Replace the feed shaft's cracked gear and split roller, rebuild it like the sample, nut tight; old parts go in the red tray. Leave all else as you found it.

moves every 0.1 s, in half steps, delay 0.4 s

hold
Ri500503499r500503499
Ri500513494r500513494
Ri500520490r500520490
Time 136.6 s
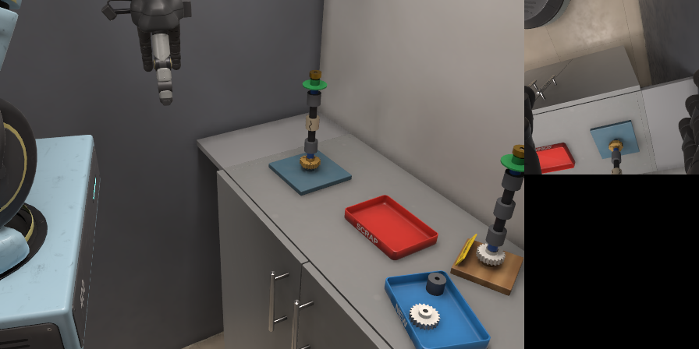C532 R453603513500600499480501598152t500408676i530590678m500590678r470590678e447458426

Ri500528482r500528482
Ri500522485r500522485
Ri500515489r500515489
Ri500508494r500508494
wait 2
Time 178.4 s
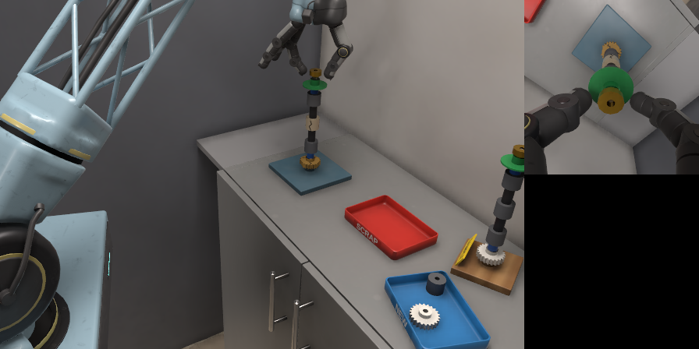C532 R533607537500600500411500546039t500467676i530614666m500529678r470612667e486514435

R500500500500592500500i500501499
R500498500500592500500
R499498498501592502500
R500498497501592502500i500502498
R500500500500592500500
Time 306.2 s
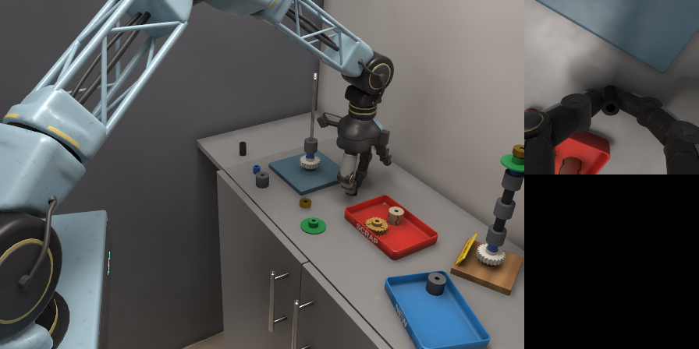C532 R558669516500600500555500583012t500480676i530619662m500515678r470618663e475539462

R490396503500486500500i500492505
R487390506498480501500e475448474
R484390509498474501500i500494503r500504498e477452475
R481392511498472501500e478454474
R480392514500470500500i500495502e480456473
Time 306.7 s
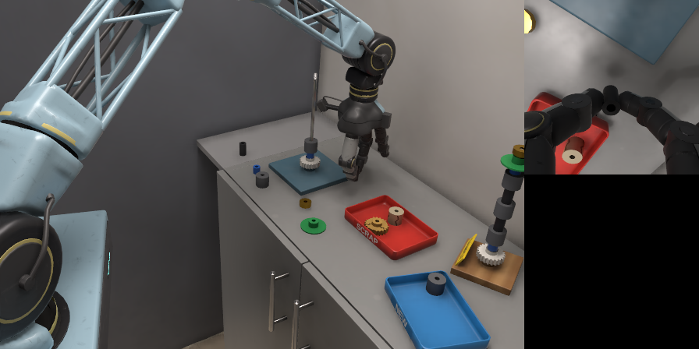C532 R557656516500600501552499585012t500480676i530608670m500516678r470605672e473533459

R474394519500468500500i500495502
R468398527500466500500i500495502r500499500
R462402535497466500500
R457410542498464501500i500497501r500498501
R451414547498464501500r500495503
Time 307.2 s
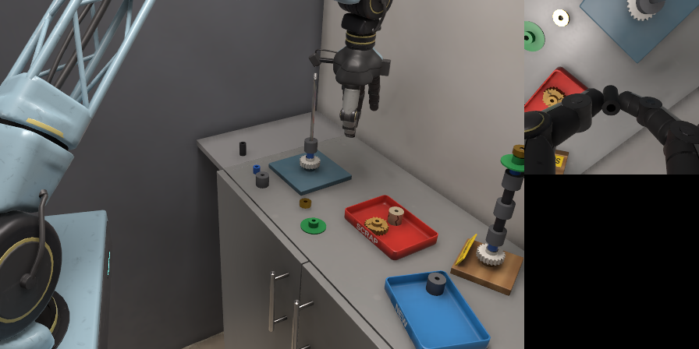C532 R552629519500600501531499595012t500480676i530599674m500516678r470607671e467520452

R441424545500464500500
R431434543500468500500e466484497
R436452539500472500500
R459472535498478501500
R492490528500484500500
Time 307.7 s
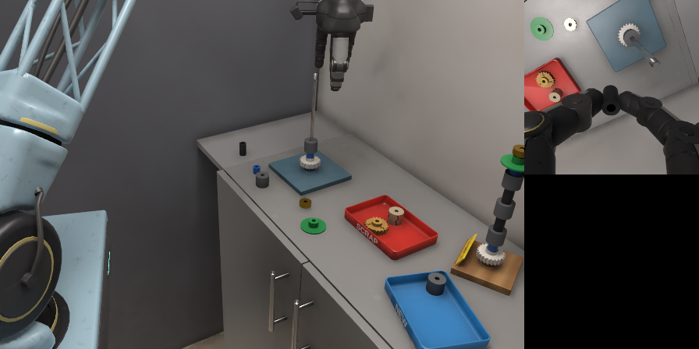C532 R543608527500600500504500600012t500480676i530594676m500516678r470605672e463513448

R520502517500492500500
R526508509
R518506503
R506500500501500502500
hold
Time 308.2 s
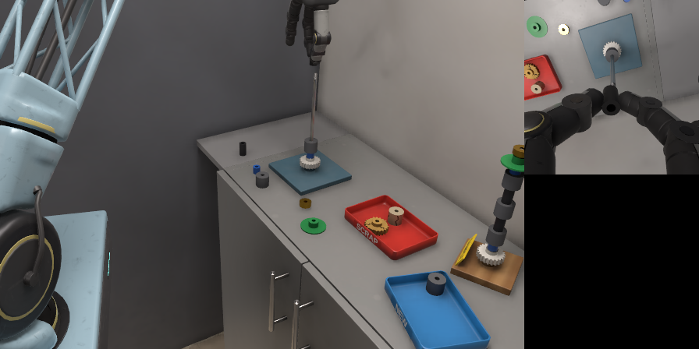C532 R532597537501600500480500598012t500481676i530594676m500516678r470601674e458511448

hold
hold
hold
hold
R497504500
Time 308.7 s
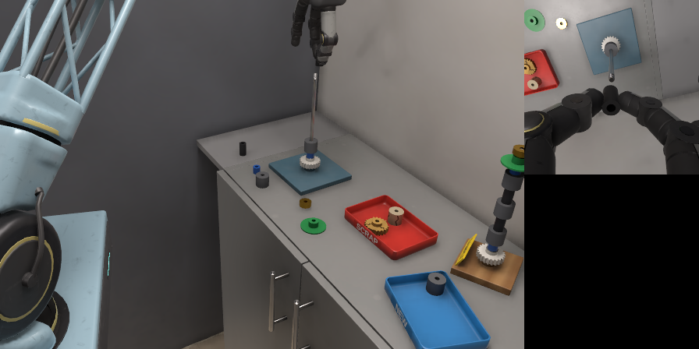C532 R535598538500600500480500598012t500481676i530594676m500516678r470601674e461514449

R494508500
R492510499
R493508498
R493508498
R496510498
R496510498
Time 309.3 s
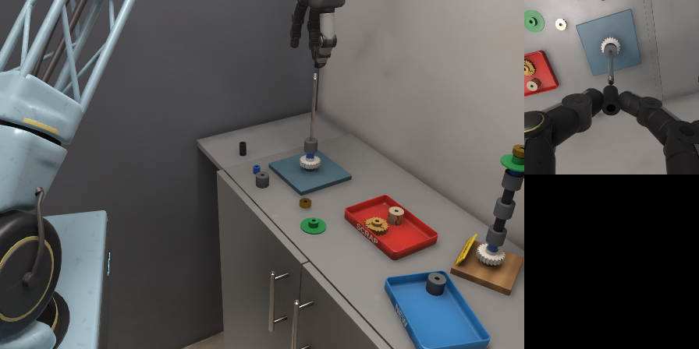C532 R534599538500600500480500598012t500481676i530594676m500516678r470601674e461514449

R499510498
R499510498
R500512500
R500512500
R502510499
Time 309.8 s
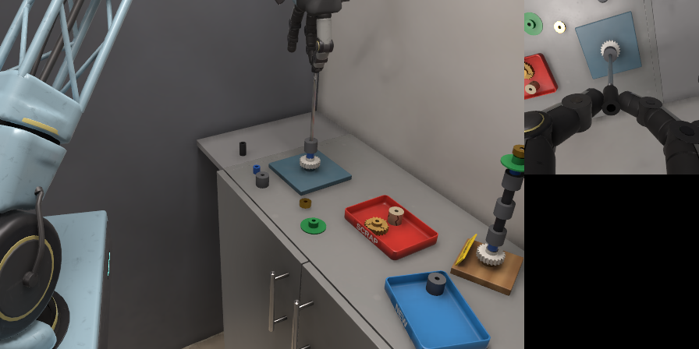C532 R533602538500600500480500598012t500481676i530594676m500516678r470601674e460514449

R502506499
hold
hold
hold
R499522498
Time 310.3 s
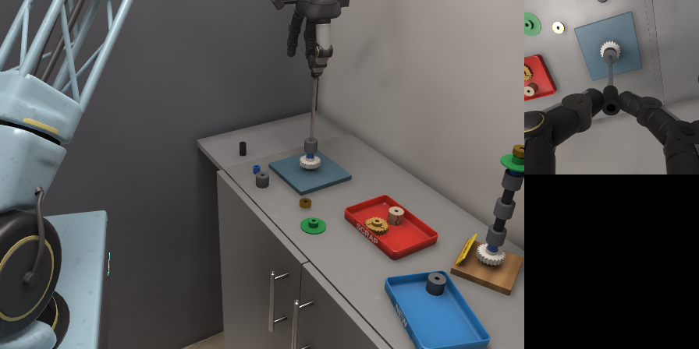C532 R533605538500600500480500598012t500481676i530594676m500516678r470601674e460514450

R499544498499500498500
R499564498500500494500
R498568501502500487500e473504515
R496572498505500472500
R490574498508500457500
R487574498512500446500e401478507
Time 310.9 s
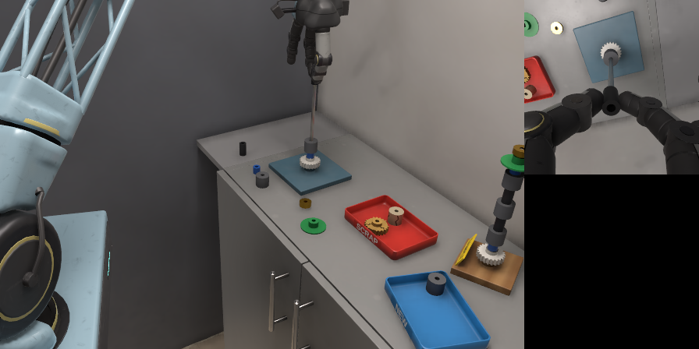C532 R533610538500600500480500598012t500481676i530594676m500516678r470601674e460515451

R489572496512500443500e404492513
R492576499510498453500
R492578499507498465500
R494566500
R497550500501500492500
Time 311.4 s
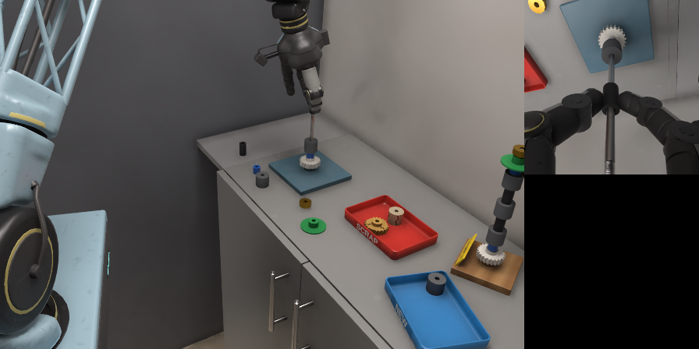C532 R532629537530595506480500598012t500481676i530594676m500516678r470601674e446513453

R502526499500500497500
R500510500
hold
hold
R500500500t500505498m500493497
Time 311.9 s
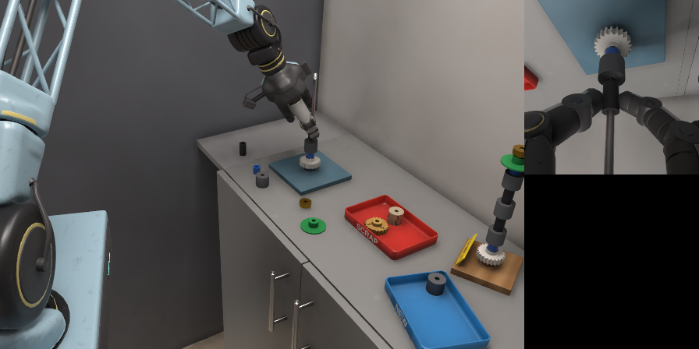C532 R532645537549587510480500598012t500480676i530594676m500516678r470601674e433519460

R500502500t500502499m500498499
Rt500499500m500501500
R496500498
R479490494t500499500m500501500
R458482491t500499500m500501500
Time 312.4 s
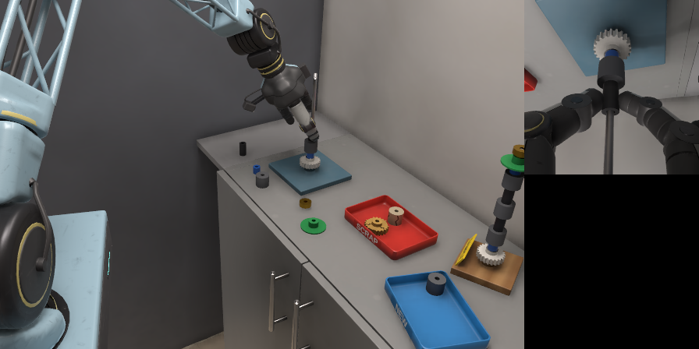C532 R532645537549587510480500598012t500480676i530594676m500516678r470601674e432520461

R432476482500498500500t500497500i500502499m500503500r500502499
R423476468500496503500t500493500i500514493m500507500r500511493
R451484442498488507500t500490500i500520489m500510500r500513491
R495492420496480511500t500489500m500511500r500513491e539436438
R538502402494474515500t500493500i500515490r500513490e576440435
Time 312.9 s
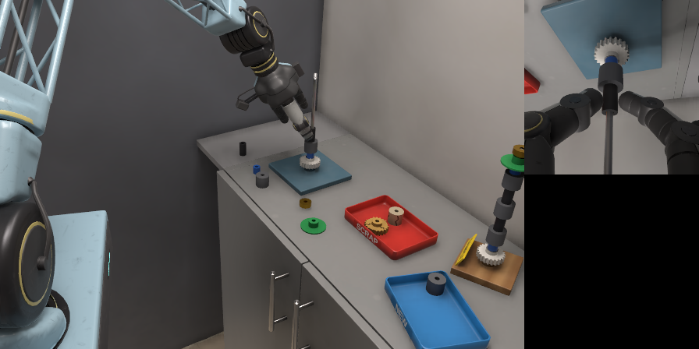C532 R526644536549587510480500598016t500479676i530594676m500518678r470601674e429518460

R555504398493472516500i500512491r500511491e590450437
R565506395491474518500i500510492r500508493e594462441
R568508395493480519500r500505496e588474449
R572510397491490521500e583486461
R572510400490500522500e582496470
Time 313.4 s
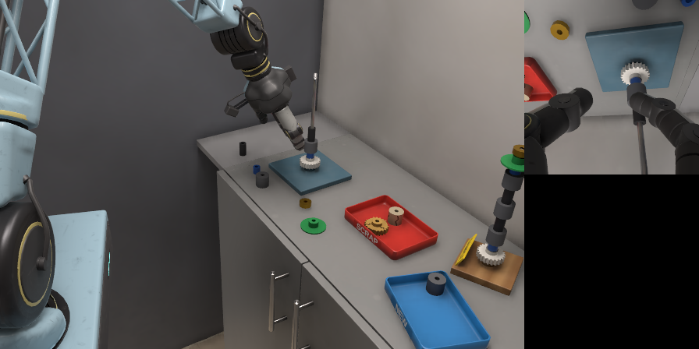C532 R522641519541590515465500594039t500468676i530616664m500530678r470618663e431505447

R576512404488514526500i500501499e583508480
R579514404489524527500e580518490
R579516404491530526500
R577514406492528522500
R576514404494524518500
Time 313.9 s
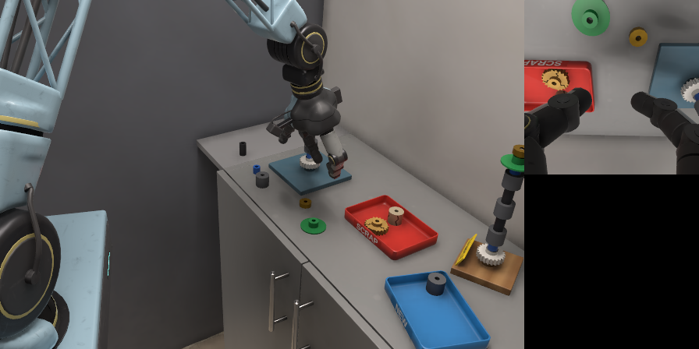C532 R537644496525596512455500589040t500467676i530624658m500531678r470625657e452499436

R575514403495520512500
R573514401496516508500e561518480
R573514401500512506500e557516478
R573512401501510504500
R571514401500508503500
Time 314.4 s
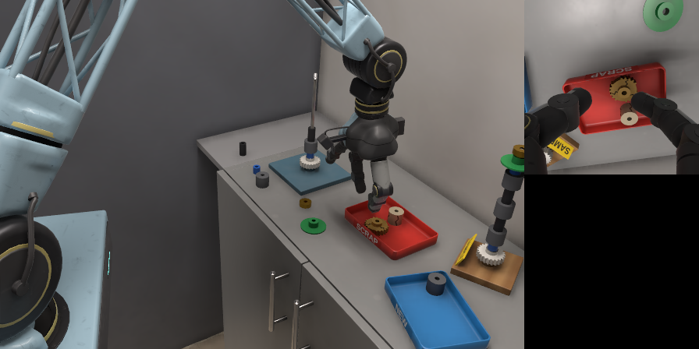C532 R557647470506600502476500597040t500467676i530625657m500531678r470625657e471503432

R567516406498506501500
R561520414498506501500
R543532440e543526489
R523542468
R506532492
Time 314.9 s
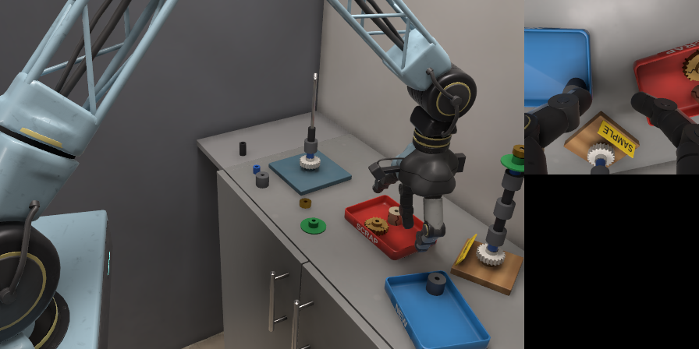C532 R575651446501600501486500599041t500467676i530625657m500531678r470625657e487507425

hold
hold
hold
R500500500
R500508500
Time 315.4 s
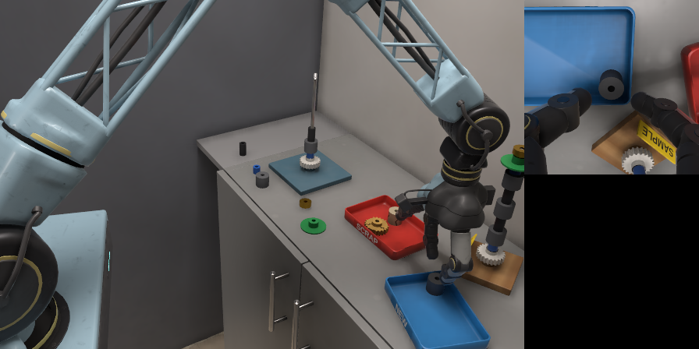C532 R583659436500600500488500599041t500467676i530625657m500531678r470625657e497513422

R500522500500502500500
R501532502
R501530502
R500520500
hold
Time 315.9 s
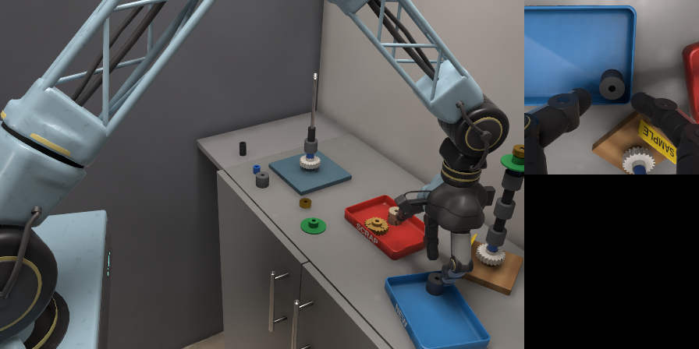C532 R583659435500600500488500599041t500467676i530625657m500531678r470625657e497513423

hold
hold
Rt500503500m500497500
Rt500505500m500495500
Rt500505500m500495500
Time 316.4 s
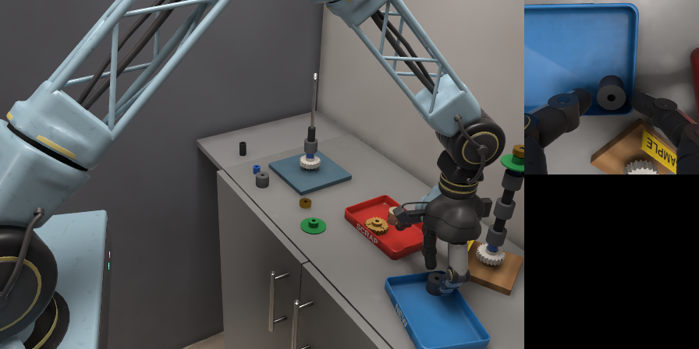C532 R583665436500600500489500599041t500467676i530625657m500531678r470625657e500516424

Rt500505500m500495500
Rt500505500m500495500
Rt500505500m500495500
Rt500505500m500495500
Rt500505500m500495500
Rt500505500m500495500
Rt500501500m500499500
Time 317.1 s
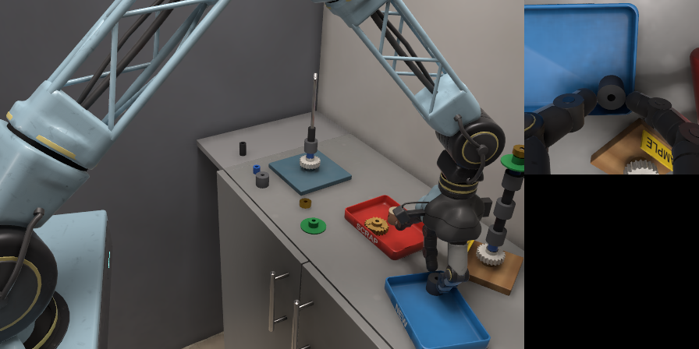C532 R583665436500600500489500599030t500472676i530625657m500525678r470625657e499516424

Rt500503499i500498502m500495498r500499501
Rt500504498i500494505m500492497r500496504
Ri500493506r500493506
Rt500505498i500492506m500492497r500493506
Rt500505499i500492506m500493498r500493505
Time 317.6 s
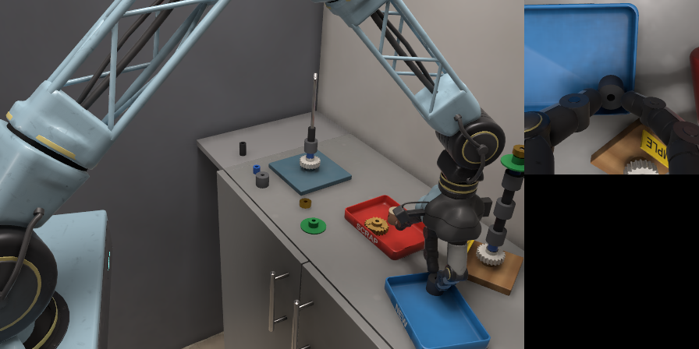C532 R583664436500600500489500599019t500478676i530625657m500520679r470625657e499516424

Rt500505499i500492506m500493498r500493505
Ri500492505r500492506
Ri500492505m500494498r500492505
Ri500492505r500492505
Ri500492505
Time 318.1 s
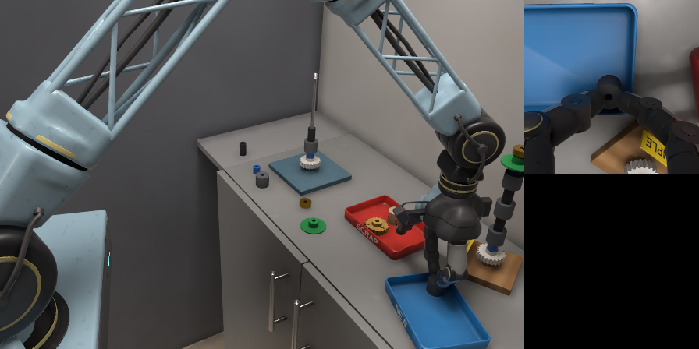C532 R583664436500600500489500599010t500481674i530616664m500515676r470617663e499516423

Ri500492505r500493504
Ri500492504r500493504
R500498497
R501492492
R503492482i500497501r500497501
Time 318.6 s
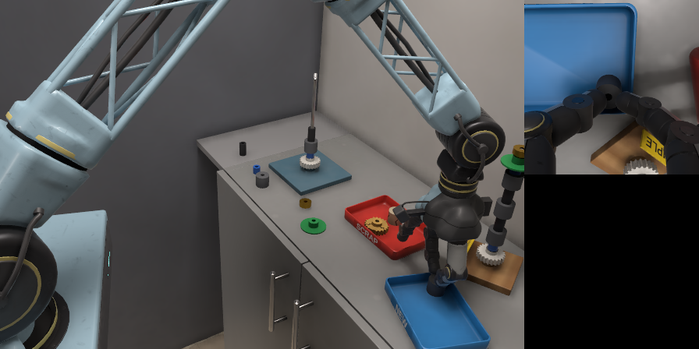C532 R583664436500600500489500599009t500482675i530605671m500514677r470606671e499516424

R505494472
R506500466
R506500466r500497501
R505502469
R505506475e506504495
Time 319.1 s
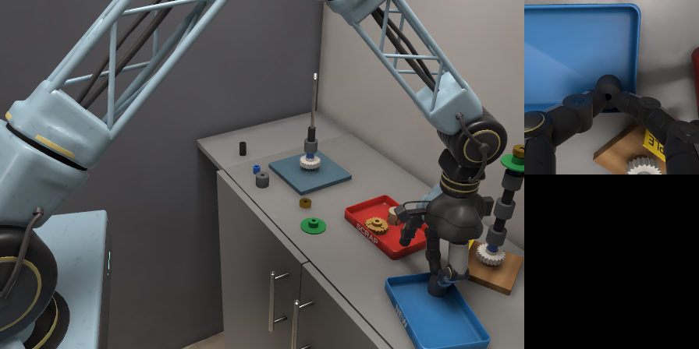C532 R584663434500600500489500599009t500482675i530596676m500514677r470599675e499515422

R503506485
hold
hold
hold
hold
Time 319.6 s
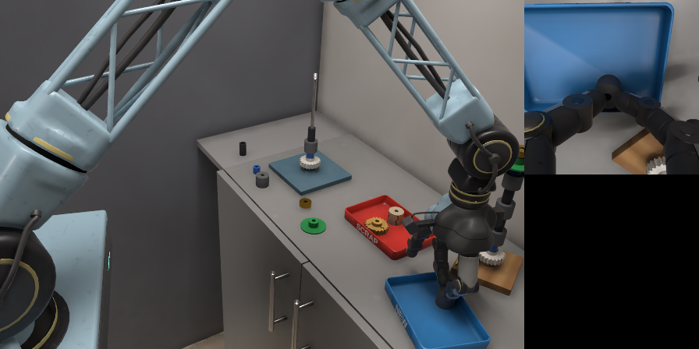C532 R585663427500600500489500599009t500482675i530594676m500514677r470595676e501514419

R500502500t500500499i500507497m500499499r500506497
Rt500492500i500520489m500508500r500517491
Rt500486501m500516501r500527483
Rt500485502i500520487m500516502
Rt500487501i500515488r500515488
Rt500490501
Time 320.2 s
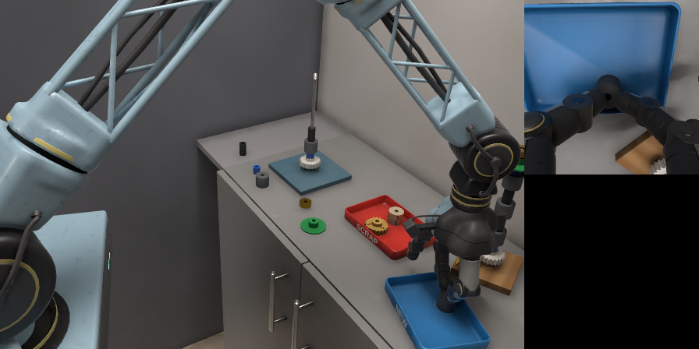C532 R585664426500600500489500599009t500482675i530594676m500514677r470595676e501515419

Rt500493500
Rt500497500
Rt500502500
Rt500504500
hold
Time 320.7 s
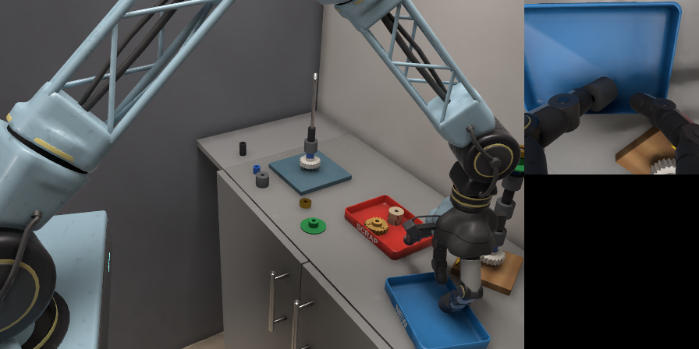C532 R585664426500600500489500599040t500466676i530622659m500530678r470623658e502515419

hold
hold
R500508497
R502516496
R502522496
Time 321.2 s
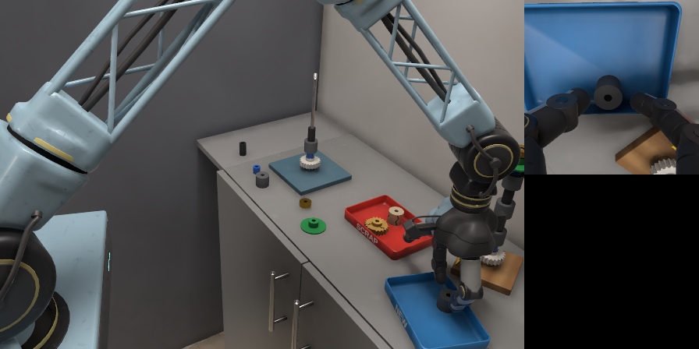C532 R585664426500600500489500599041t500466676i530624657m500530678r470624657e502515419

R502518499
R500512497
hold
hold
R498498501
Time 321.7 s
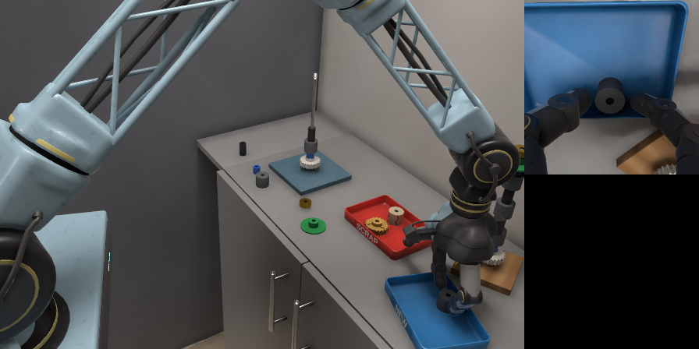C532 R585667425500600500489500599040t500467676i530624657m500530678r470624657e503516419

hold
hold
R500502500t500502500m500498500
Rt500505500m500495500
Rt500505500
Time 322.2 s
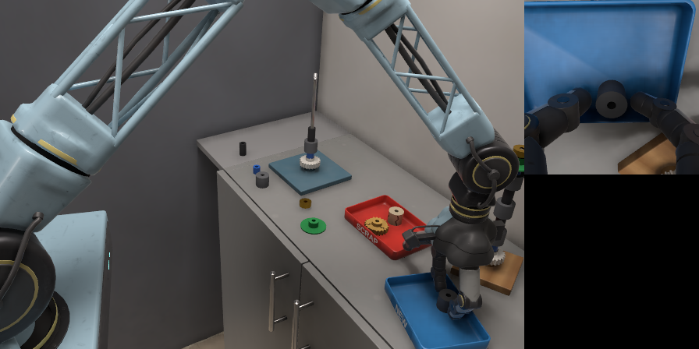C532 R585669425500600500489500599040t500467676i530624657m500530678r470624657e504517419

Rt500505500m500495500
Rt500505500m500495500
Rt500505500m500495500
Rt500502500m500495500
Rt500502499i500499501m500496498r500499501
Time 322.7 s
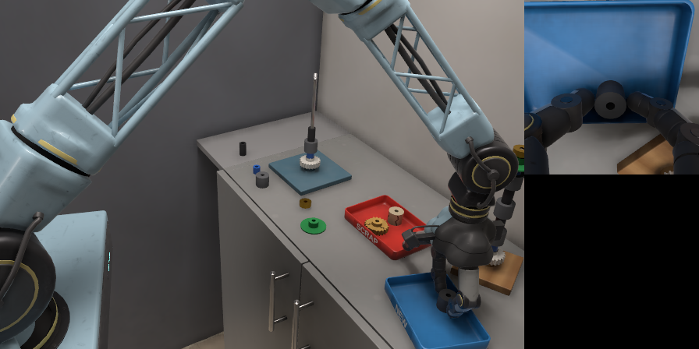C532 R585669425500600500489500599032t500471676i530624657m500526678r470624657e504517419

Rt500505498i500497503m500491497r500497503
Rt500507497i500493506m500490496r500493506
Ri500492506r500492506
R500488500t500507498i500492506m500489497r500492506
R500464500i500492506r500492506
R493438514500496500500i500492505r500492505
